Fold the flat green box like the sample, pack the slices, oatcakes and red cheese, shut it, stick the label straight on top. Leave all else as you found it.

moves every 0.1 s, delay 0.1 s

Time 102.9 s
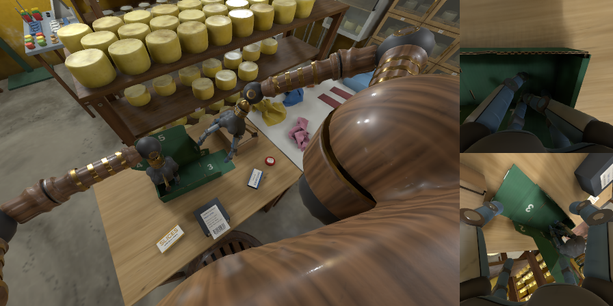C557 R487659367448581474425442467175t500403679i597500679m500597679r403500679e613553361 L427692334497600498470497405000t500474662i532495689m499464691r467497690e355605263

Lt500497497m500499500
L500505498
Lt500499498m500504499
Rt500503500i498500500m500499499r503500500 Lt500500499m500504498
R498499500499501500500t500508500i492500500m500493499r509500500 L498505497t500497497m500504498
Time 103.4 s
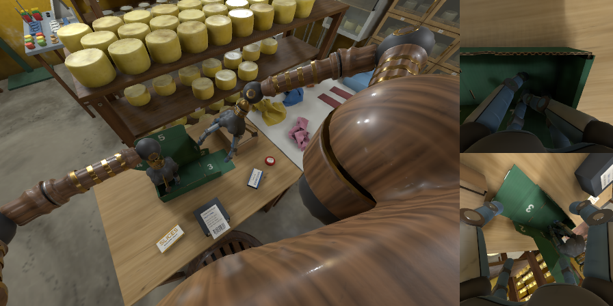C557 R487659368448582474425442467175t500403679i597500679m500597679r403500679e612553361 L427692335498600500470500405000t500474662i532495689m499465690r467497690e354606263

R497499501498502499500t500511500i488500500m500489500r513500500 L495504497t500494494i498499500m500505498
R497500502497503499500t500509500i488500500m500488500r513500500 L491504497t500497497
R497500502497503500500t500506500i488500500m500487500r513500500 L487504497m500504499
R497500502498502500500t500504500i488500500m500488500r513500500 L483505496t500504503i496502499m500497501
R496500502498502499500t500505500i488500500m500488500r513500500 L480505496t500504504i493505499m500496501
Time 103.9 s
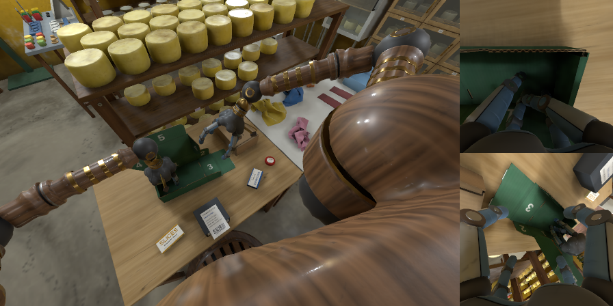C557 R486660369448581472424441473149t500415679i583500679m500583679r418500679e611554362 L424692334499600499470499405000t500472660i537491690m499466689r467497690e353605261

R496500501497503499500t500507500i488500500m500488500r512500500 L478505495t500497498i491506498
R496500501497503499500t500509500i488500500m500488500r512500500 L477505495t500497498i489507498m500503500
R496500502498502499500t500509500i488500500m500488500r512500500 L476505495t500496497m500502500e494493494
R496500502498502500500t500509500i488500500m500488500r512500500 L476505495t500497497m497503500r499500500
R496500501498502500500t500511500i488500500m500488500r512500500 L476504495t500499499i501499500m495504500r499500500
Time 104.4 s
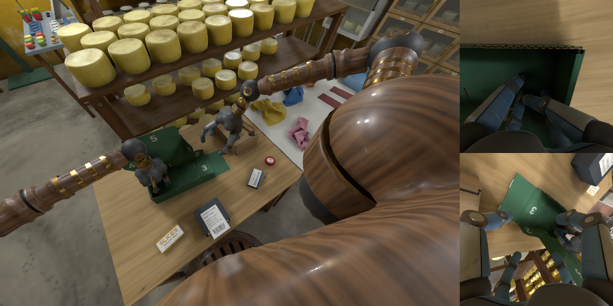C557 R484660370448580471422441479120t500426679i565500679m500565679r437500679e610556364 L414693333499600499470499405000t500472660i530497689m503464690r467496690e349603254

R497500501498502499500t500512500i488500500m500488500r512500500 L476504495t500499499i503498501m494504500
R496500502498502499500t500512500i488500500m500488500r512500500 L477505496i504498501m493506499r495500501
R496500502498502499500t500512500i488500500m500488500r512500500 L480505496t500499499m492507498r497500500
R496500501498502499500t500512500i488500500m500488500r512500500 L482505496t500499499m491506498
R496500501498502499500t500513500i487500500m500488500r512500500 L485505496m491508498r497500500
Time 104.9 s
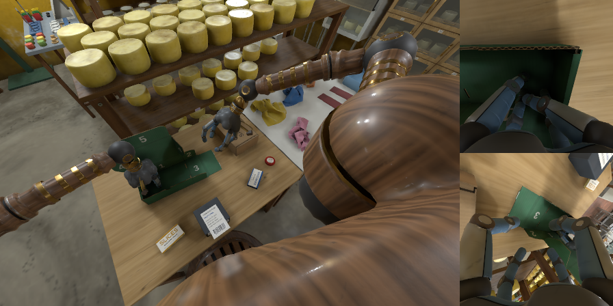C557 R482660372447579469420441485085t500443679i547500679m500548679r455500679e608557365 L403693332498600500469500405000t500473661i531495690m503464691r470496690e345601248

R496500501498502499500t500513500i487500500m500488500r512500500 L488505497t500500499m494507498
R496500501498502500500t500513500i487500500m500488500r512500500 L491505497i498501499r492501501
R496500501498502500500t500513500i487500500m500487500r512500500 L494508497t500501500i497501499m494507498r491501501
R496500501498502499500t500513500i487500500m500487500r513500500 L496511498499499502500t500499499i497502499r490502501
R495500501498502499500t500513500i493500500m500488500r506500500 L496510499496499500500i496502499m496507498r489502501e504500511
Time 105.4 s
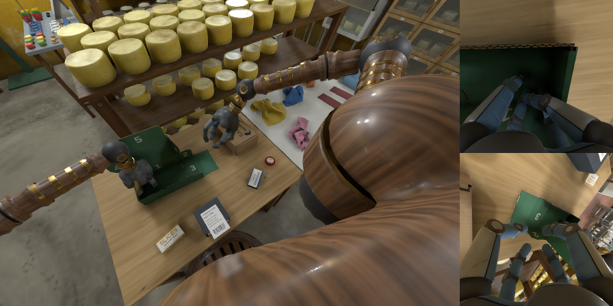C557 R481661373447579468419442490047t500464679i529500680m500530679r472500679e606559366 L399693331499600499469499405000t500474661i534493690m498467689r476496688e344601246

R495500501498502499500t500513499i493500499m500494499r506500499e494499504 L495509500492500499500t500498498i496502499m497506498r487501501
R495500502t500503498i494500497m500495497r506500497 L495509499490500498500i499501500m497506498r485501501
R495500502499501499500t500510494i480500490m500482490r520500490 L495508499489500496500i501500500m498504499r484501501
R495501500498502499500t500504500i499500500m500498500r502500500 L495507499489500495500t500498498m501501500r480503501
R495500500498502499500t500507498i492500496m500492496r508500496 L496507499488500495500t500498498m502499501r485504501
